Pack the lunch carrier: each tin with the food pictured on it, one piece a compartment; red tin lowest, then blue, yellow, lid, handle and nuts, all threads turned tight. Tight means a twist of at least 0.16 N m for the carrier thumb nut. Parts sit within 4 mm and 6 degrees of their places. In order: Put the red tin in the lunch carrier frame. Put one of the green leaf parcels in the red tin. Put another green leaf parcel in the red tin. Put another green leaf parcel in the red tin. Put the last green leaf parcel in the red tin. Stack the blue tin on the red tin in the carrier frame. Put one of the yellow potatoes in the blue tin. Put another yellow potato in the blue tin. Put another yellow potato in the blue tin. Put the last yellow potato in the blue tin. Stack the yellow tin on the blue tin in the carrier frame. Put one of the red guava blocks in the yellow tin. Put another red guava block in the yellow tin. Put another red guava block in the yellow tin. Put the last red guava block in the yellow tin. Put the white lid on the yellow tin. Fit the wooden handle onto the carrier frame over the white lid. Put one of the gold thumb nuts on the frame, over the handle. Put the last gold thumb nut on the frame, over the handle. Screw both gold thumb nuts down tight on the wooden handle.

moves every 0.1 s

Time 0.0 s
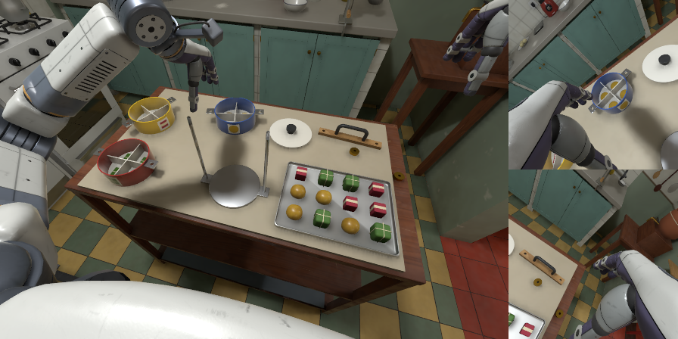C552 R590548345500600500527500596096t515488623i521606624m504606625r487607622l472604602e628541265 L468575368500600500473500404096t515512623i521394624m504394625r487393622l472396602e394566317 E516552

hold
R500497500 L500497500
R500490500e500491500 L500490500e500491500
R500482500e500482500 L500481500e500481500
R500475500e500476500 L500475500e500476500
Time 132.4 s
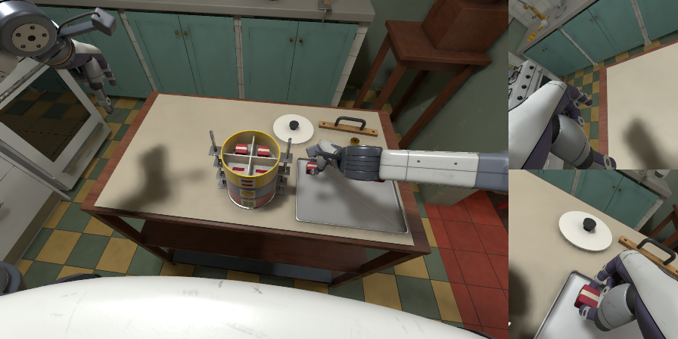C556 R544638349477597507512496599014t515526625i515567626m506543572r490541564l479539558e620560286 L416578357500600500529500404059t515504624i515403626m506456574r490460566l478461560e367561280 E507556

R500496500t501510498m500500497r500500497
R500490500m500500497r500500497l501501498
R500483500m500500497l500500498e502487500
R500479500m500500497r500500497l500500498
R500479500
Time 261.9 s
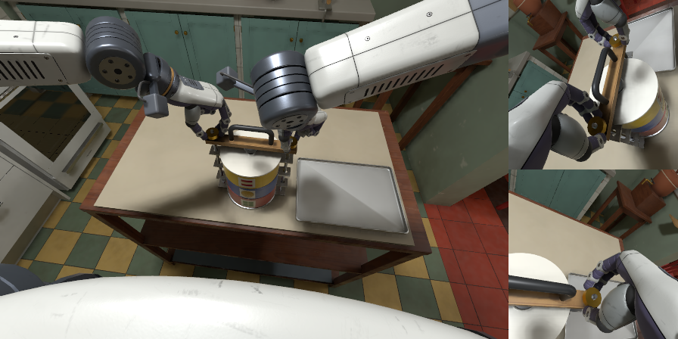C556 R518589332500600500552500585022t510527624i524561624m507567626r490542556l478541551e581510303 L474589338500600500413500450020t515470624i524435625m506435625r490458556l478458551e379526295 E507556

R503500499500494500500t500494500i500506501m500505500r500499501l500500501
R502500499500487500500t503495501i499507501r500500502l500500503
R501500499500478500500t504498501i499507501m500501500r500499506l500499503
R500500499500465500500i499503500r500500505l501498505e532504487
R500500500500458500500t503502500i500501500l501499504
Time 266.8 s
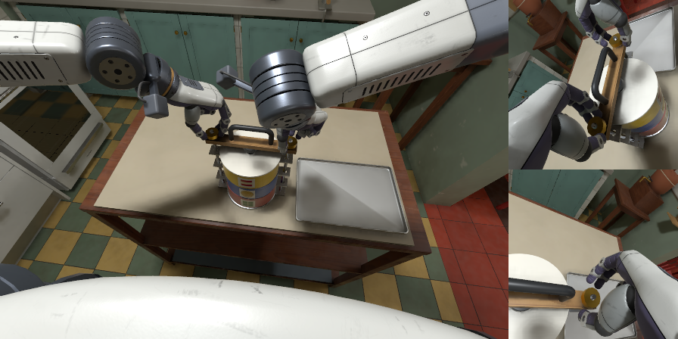C556 R518589332500600500554500584040t514520624i524574625m506574625r490541562l478540556e581510303 L474589338500600500413500450020t515471624i524435625m506435625r490458556l478458551e378526295 E507556

Ri500499500m500499500r500500504l500500503
Ri500499500r500500502l501500502
Rr500500502
Rl501500501
Rt500502500i500498500m500498500l500499502
R501500499500496500500t500505500m500497499l500499501
R502500499500491500500t500500501i500499500m501498500
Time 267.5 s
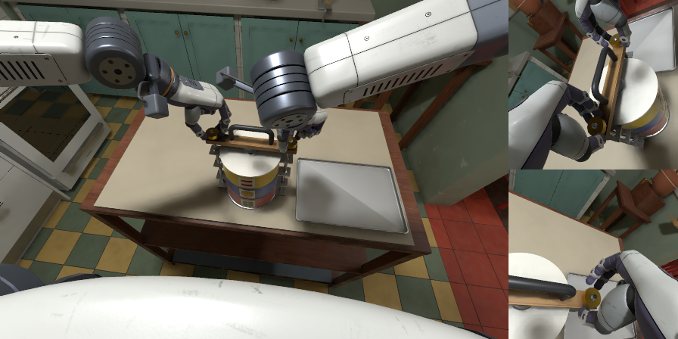C556 R518589331500600500551500586033t515523624i524571625m506571625r490540566l478539559e581510303 L474589338500600500413500450020t515470624i524435625m506435625r490458556l478458551e378526295 E507556

R502500499500480500500t500507499i500496500m500496499
R501500499500469500500t500499500i500500501m500501500
R501500499500461500500i500501500m500501500e537505484
R501500499500459501500i500502500
R500499500500466501500 L501499499
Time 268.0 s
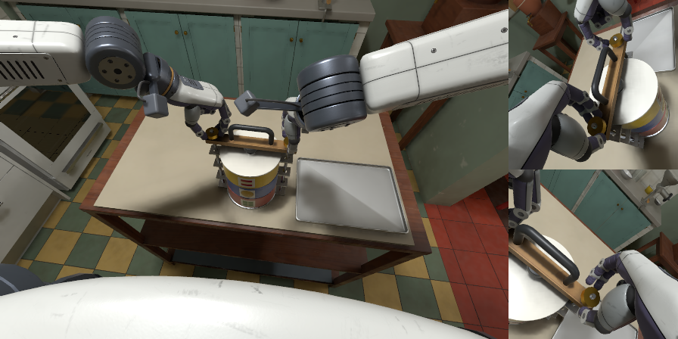C556 R518589331500600500495500600034t515523624i524571625m506571625r490540566l478539559e596512297 L474589338500600500413500450021t515471624i524435625m506435625r490458556l478458551e378526295 E507556

R500499500500477501500t500502500i500497500m500498500
R500499500500488500500t500505500i500495500m500496500
Ri500495500m500495500
Rt500499500i500495500m500495500
Ri500495500m500495500
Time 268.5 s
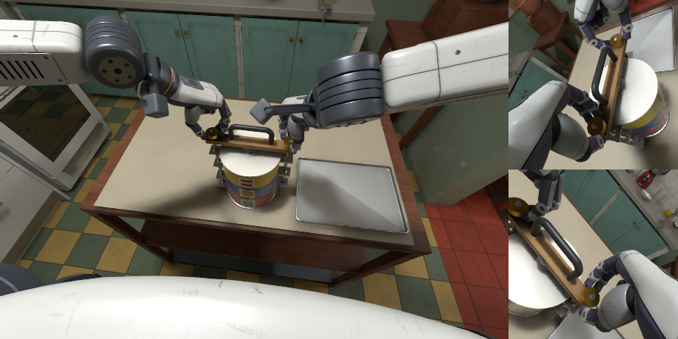C556 R518589331500600500480500598026t515524624i524565626m506566625r490540566l478539559e602514294 L474589338500600500413500450021t515471624i524435625m506435625r490458556l478458551e378526295 E507556

Rt500499500i500495500m500495500
Ri500494500m500495500
Rt500503499i500498499m500499499
Rt501515496i499493497m500495497r500500498l501500499
Rt502527492i498488495m499490495r500500497l501500497
Rt503531489i497484494m499486494
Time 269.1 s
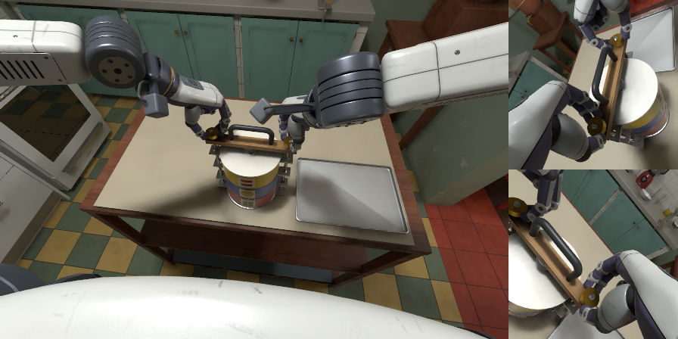C556 R518589331500600500480500598021t514526624i524563625m506562624r490540564l479539557e602514294 L474589337500600500413500450021t515471624i524435625m506435625r490458556l478458551e378526295 E507556

R500500499500502500500t503529490r500500497l501501497
R500500499500505500500t504529490i497482494r500500497l501501498
R500500499500511500500t504524493i498485495m500489496l501501498e489494505
R500500500500518500500t504520494i498487496m500491496r500500497l500500498
R500500500500522500500t505521494m500490496l500500498 Lt505471489r500499500
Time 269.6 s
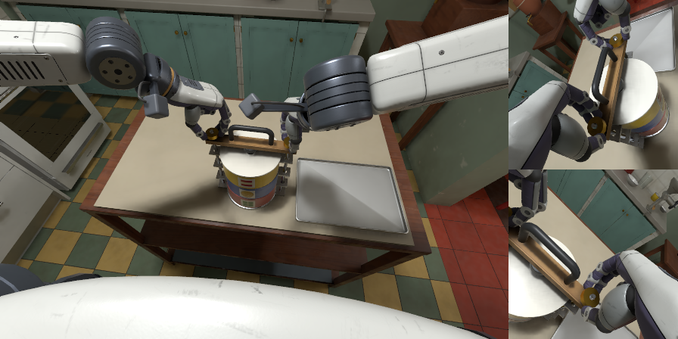C556 R518589331500600500499500600021t511526624i524561625m506563625r490540560l479540554e598513296 L474589338500600500413500450021t515471624i524435625m506435625r490458556l478458551e378526295 E507556

R500500499500523500500t507525492i497487495m499488495r500501497l500500498
R500500500500524500500t509528491i497486495m499486494l500501498e475493510
R500500500500525500500t511530489i497486494m499484493r500501498
R501500500500525500500t513530489r500501498
R502500499500524499500i498488495l500501499
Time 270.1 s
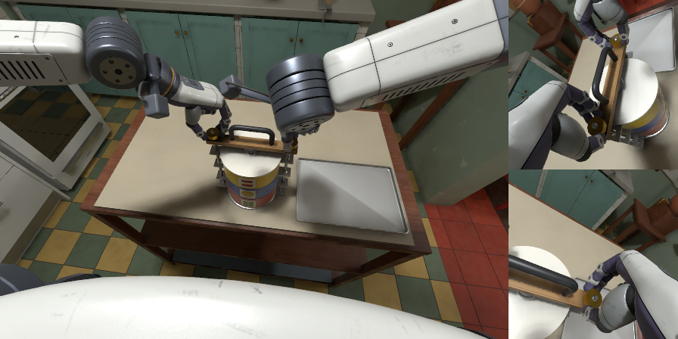C556 R517589332499600500539500592019t511527624i523558624m506564625r490541557l478541551e587511301 L475589337500600500413500450021t515471624i524435625m506435625r490457556l478458551e379526295 E507556

R503500499500519499500i498489496m499483492r500501499 L501500499
R503500499500514500500
R503500499500508500500t512529489i498491496m498481491r500501500
hold
Rt515529489i498492497
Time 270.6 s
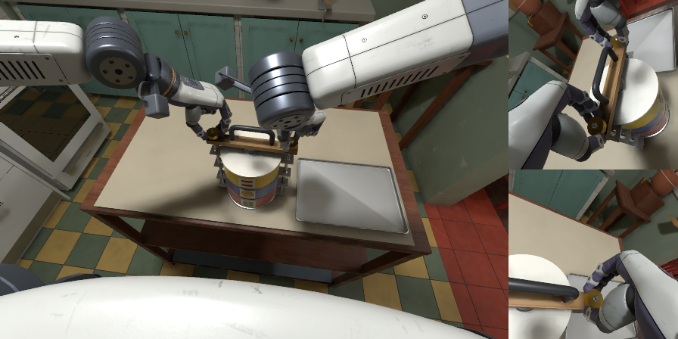C556 R517589332500600500553500585019t510527624i523556624m505565625r490543556l478542551e581511303 L475589338500600500413500450020t515470624i524435625m506435625r490457556l478458551e379526295 E507556

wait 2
Rt510520494i499495498m500487495
Rt502505499i500499499m500497499
Rt500499500i500502500m500501500
Rt500497500i500504500m499504500
Rt501494500i500509501m499506500r500500501l500500501
Rt504493500i500514500m500508499r500499502l500498504
Rt505496501i500515501m501504500r500498506l500499503
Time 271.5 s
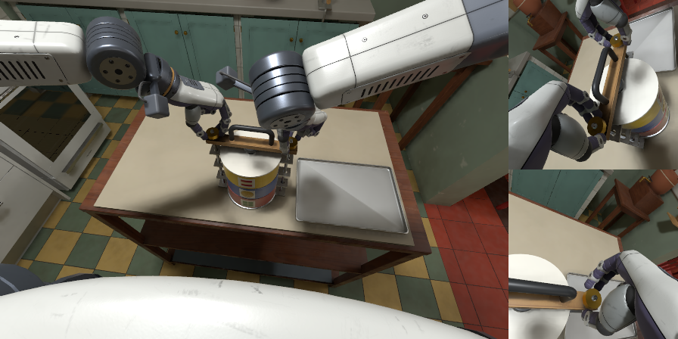C556 R518589332500600500554500584030t510522624i523564625m505570626r490543557l478542551e581511303 L475589338500600500413500450021t515471624i524435625m506435625r490457556l478458551e378526295 E507556

Rt504499501i500508501r500499504l501498505
Rt502501500i500501500l500500503
Ri500498500r500500502l500500503
Rt501501500l500500502
Rr500500502
Rr500500502l501500501
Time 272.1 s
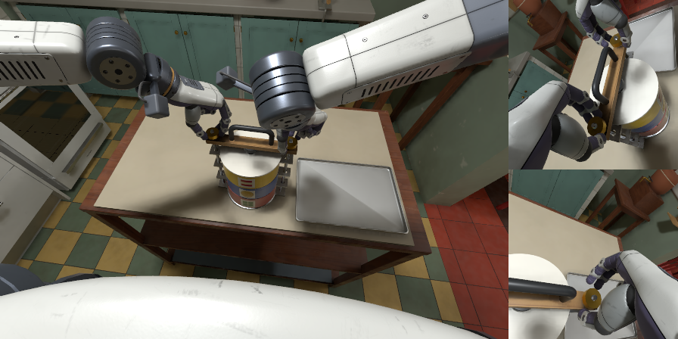C556 R518589332500600500554500584038t515520624i523573625m506573626r490541563l478540558e581511303 L474589338500600500413500450021t515471624i524435625m506435625r490457556l478458551e378526295 E507556

Rl501500501
Rr500500502
R500499499
Rr500499501l500499501
Rr500499501
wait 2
R501500498500494500500t500502500m500498500 Lt504481494i499511497m499509497
R502500498500486500500t501509498i500496499m500495498r500500499l500500499e513499494 Lt501495499i500503499m500502499
R502500498500470500500t501505499i500498500m500497499r499500500 Lt500502500i500499500m500499500
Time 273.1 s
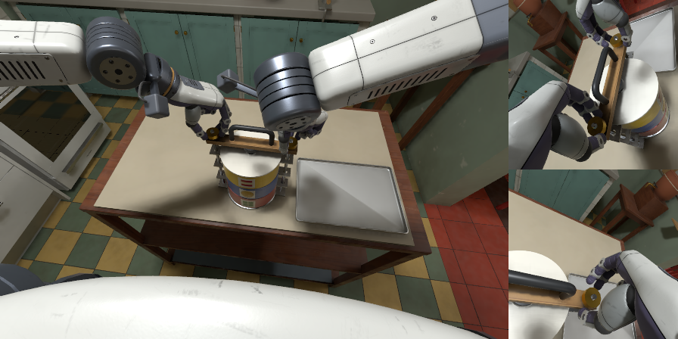C556 R518589331500600500546500589034t515523624i523572625m506571625r490540566l479539560e584511302 L475589338500600500413500450022t515471624i524435625m506435625r490457556l478458551e379526295 E507556

R501499499500457500500t500499500i500499500m500501500l501500500e541506483 L500500498500499500500t500503500i499496500m501497500
R501500499499449501500m500502501r500500501l500500501e549510478 L501500499500494500500t500507500i499494500m500495500r500500501l500500501
R501500499500448501500 L502500500500487500500m500494500r500502503l501502503
R500499499500452501500 L502500501500476500500t500504500i500498500m500495500r500501503l501503504e504501505
R500500500500458500500 L501501501499467500500m500499500r500502506l500501504e504511510
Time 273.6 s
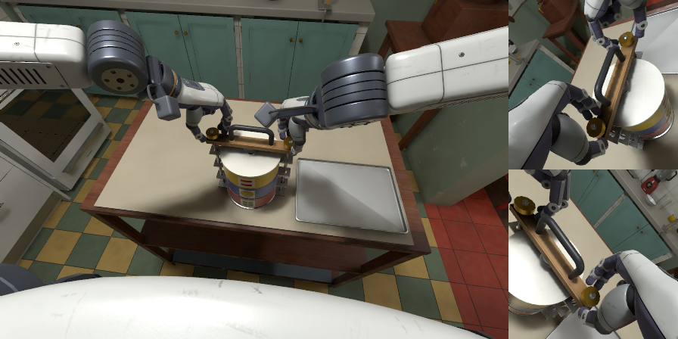C556 R518589331500600500468501595034t515522624i524571625m506571625r490540566l478539560e604516293 L475589338500600500423500436035t515478624i524428626m506427625r490458559l479460554e379525296 E507556

R499499501500464501500e519502484 L499501501500459500500m500501500l500501502e510513517
R499499501500473501500 L499500501500454500500m500502500r500500504l500500502
R500498501501483501500 L500499500500450500500r500500502
R501499500500492501500 L501499500500447501500r500500502l500500502
L501500501500451501500e546483531
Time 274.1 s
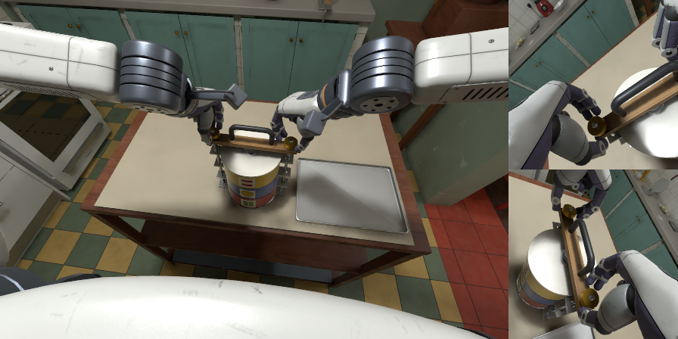C556 R518589331500600500432500573034t515522624i523571625m506571625r490540566l478539560e611517288 L475589338501600500484500401035t515478624i524429626m506429625r490459564l478460557e391525308 E507556

R500500501500500500500 L500501501500464501500r500500502l500500502
R499500500t500505500i500496500m500495500 L499502500500478501500t500496500i500505500m500504500l501501502
hold
Ri500496500m500495500 L499501499500497500500i500506500m500504500
R500500500t500499500i500496500m500495500 Lt500497500i500503500m500505500
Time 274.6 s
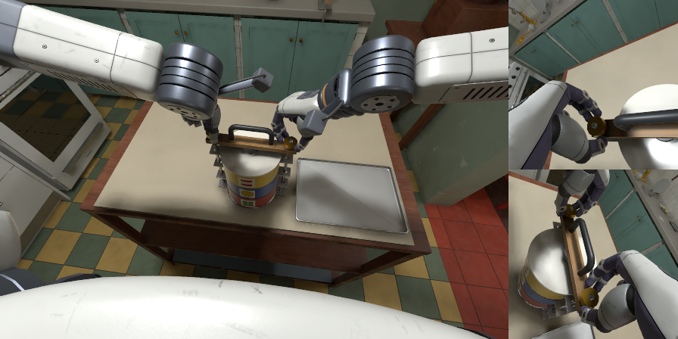C556 R518589331500600500432500573027t515525624i523567625m506567625r490540566l478539560e611517288 L475589338500600501530501404027t515475624i524433626m506432625r490459566l479461560e401522314 E507556

Ri500496500m500495500 Lt500497500i500501499
Ri500496500m500495500 Lt500497500i500500499m500499500
Ri500496500m500500499 Lt500499501
Ri500496500 Lt501493498i499506499m500505498r500500499l500499499
Rt500503500i500499500m500498499 L500500500t502482494i498512497m500512496r500500497l500500498
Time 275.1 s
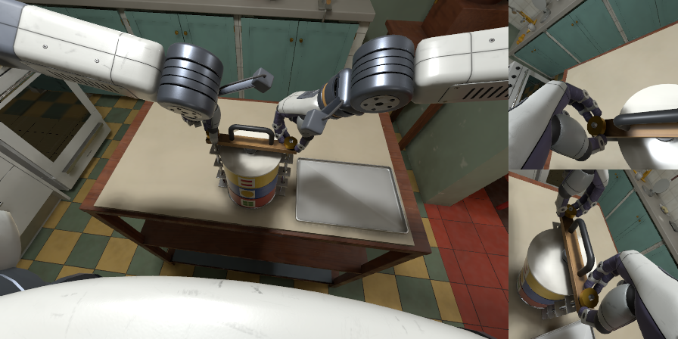C556 R518589331500600500432500573026t515523624i524563626m506564625r490540566l478539560e611517288 L475589338500600500530500404024t515472624i524433625m506433625r490459566l479461559e401522314 E507556

Rt501514497i499495498m500492498r500501498l501501498 Lt502480493i498513497m500512496l501500497
Rt502523494i498490496m500488496r500500497 Lr500500497l501500497
Rl501501497 Lr500500497
Rt502522494i499489497m499488496r500500497 L500499500500501500500r500500497l501500498
Rt501521494i499490497r500500497l500500498 L500500500500504500500r500500497l500500498
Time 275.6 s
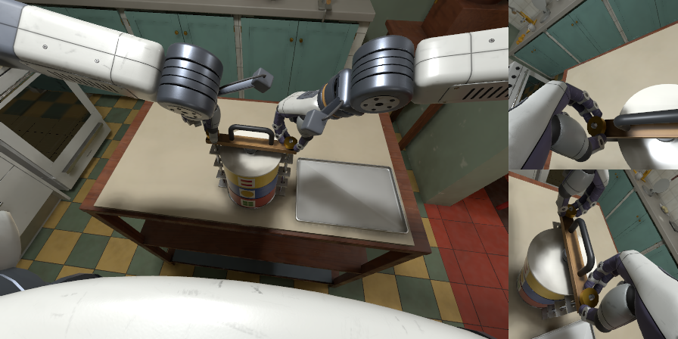C556 R518589331500600500432500573021t516526624i523562625m507562625r490540564l479540557e611517288 L475589338500600500530500404021t515471624i524435625m506435625r490459562l479461556e401522314 E507556

Rr500500497l500500498 L500500499500509500500
Rm500488495r500500497l500500498 L500500499500517500500r500500497l500500498
L500500500499523500500t501480494l500499498e478504486
Rr500501497l500501498 L500499500500526500500t499477492i498513496m499511496r499499497
L500499500500527500500t498474490i498515495m499512495l500499499
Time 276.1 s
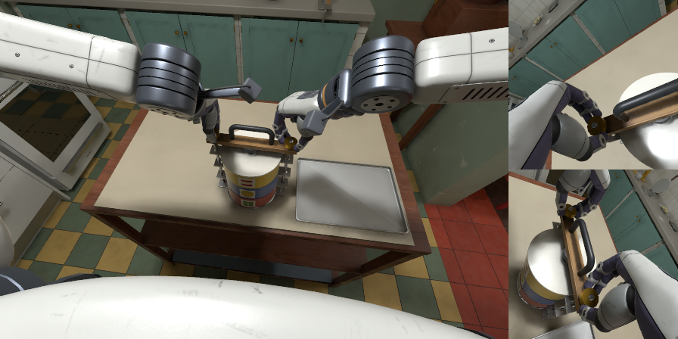C556 R518589331500600500432500573021t516526624i524561625m506562626r490540559l479540554e611517288 L475589338499600500500500400020t520471624i523435625m506436625r490459558l479460552e393524309 E507556

L500500500500528499500t496472489i498516495m500513495l500499499
Rr499501498l500501498 L500499500500528499500r500499499
L500499500500527499500t493473489m501511496l500499499
L501499500500525500500t491474489r500498499e484505485
Rr500501499l500500499 L501499500500519500500
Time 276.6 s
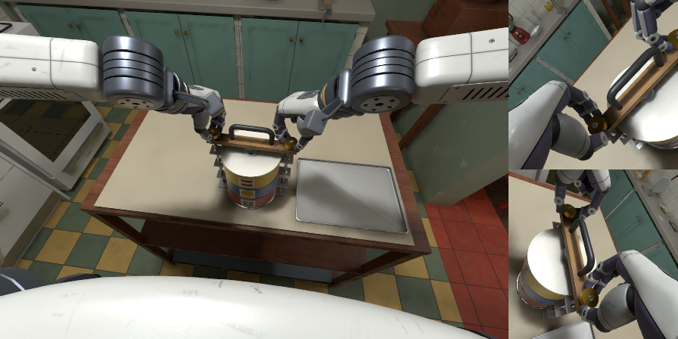C556 R518589331500600500432500573021t516526624i524561625m506562626r490542556l478542552e611517288 L474589338500600500455500411019t523470624i523435625m506438625r490458556l478459551e382529300 E507556

L501499500500512500500t495483494i499511497m500507497r500499500
L502499499500505500500t497496499i500503499m500501499r500501500
L503499498500500500500t498502500i500499500m500498500
L503500498500497500500t498504500i500496500m500495500r500501500
L502500498500494500500t498505500i500495500m500495500
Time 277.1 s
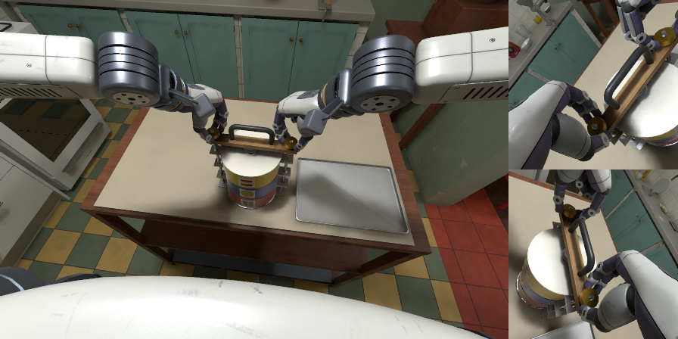C556 R518588331500600500432500573021t516526624i524561625m506562626r490542556l478542551e611517288 L475589338500600500449500414023t524472624i523433625m505435625r490458556l478459551e381529299 E507556

L500500499500487500500
Rt500522493i498491497m499488494r500501500 L500500499500478500500i500499500
L500500500500465500500t498501500m500498500r500501502l500501501e526486521
L500500500500458501500t495501501r500501504l501503503
L500500500500461501500t494501501m501498501l501502505
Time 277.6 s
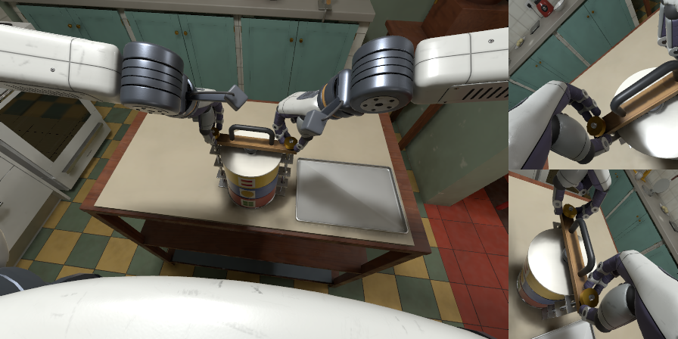C556 R518589331500600500432500573021t515526624i523561625m505562625r490543556l478542551e611517288 L475589338500600500492500400031t521476624i523430625m505431625r490459558l478460552e390525307 E507556

L500500500500470501500t494497501i501505500m501504501r500501508l501501508
Rt500523493i499489497m500486494 L500500500500483500500t496495500l500500506
Rt500526491i498488496m500485493 Lt498494500i500505500m500505500
Rt500522493i498490497m500487494 Lt499494500i499500500m500500499
Rt500523492m500486494 L500500499500500501500t500497499i499503499m500503499
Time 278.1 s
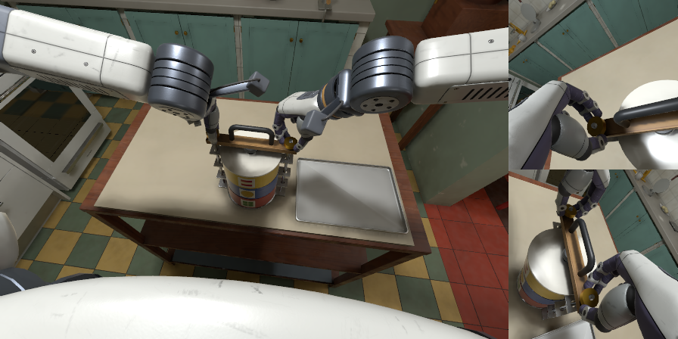C556 R518589331500600500432500573021t515526624i523561625m506562625r490543556l478542551e611517288 L475589338500600500520500402024t515472625i524433626m506433626r490460566l478461560e398523312 E507556

Rt500526491i498488496m499485493 Lt501486496i499509498m500508497r500500498l501500498
Rt500524492i499489496m499486493 Lt502476491i498515496m499514495r500500497
Rt500526491i499488496m499485493 L500500500t503470488i498517494m499517493l501500497
Rt500527490 L500500500500501500500t503471488r500500497l501500497
Rt499522493i498491497m500487494 L500500500500503500500t503471488i498517494m499517493r500500497
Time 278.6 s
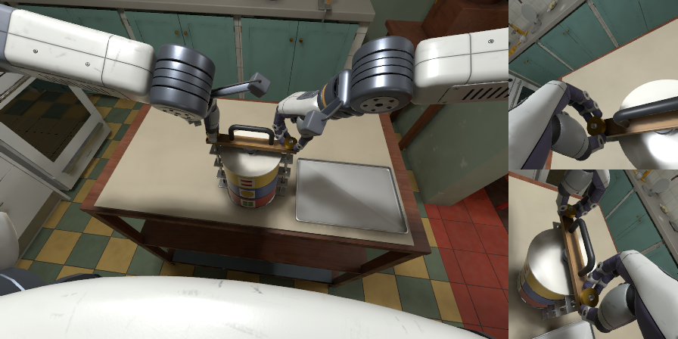C556 R518589331500600500432500573020t515526624i524561625m506562625r490543556l478542551e611517288 L475589338500600500519500402021t515470624i524435625m506434625r490460563l479461557e398523312 E507556

Rt499525492i498490496m500486493 L499500500500508500500i497516495r500500497l500500498e492499494
Rt500528490i497488495m500484492 L499500500499515500500r500500497l500500498
Rt500530489i498487495m499483492 L499500500499520500500t502474490i497514496m500515494l500500498
L499500500500523499500t501471488i497516494r500499497l500499498
L500500500500524499500i497517494l500499498
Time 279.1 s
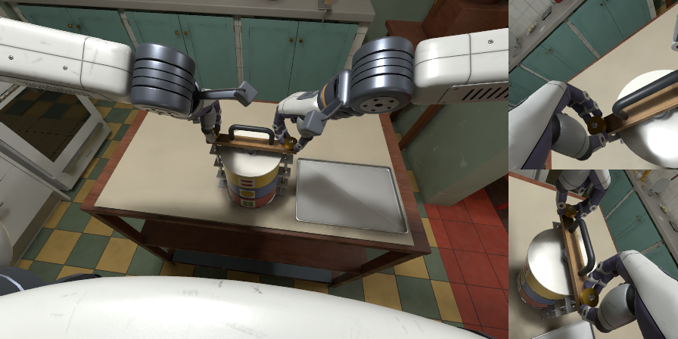C556 R518589331500600500432500573020t515526624i524561625m506562625r490543556l478542551e611517288 L475589338499600500493500400019t520470624i524435626m505437625r491460559l479461553e391525308 E507556

L500500500500524499500t497471488
L501500500500524500500t494472488r499499499l500499499e481506484
L501500500500524500500
L500499501500522500500t491472489r499499499l500499499
L499499501500517499500
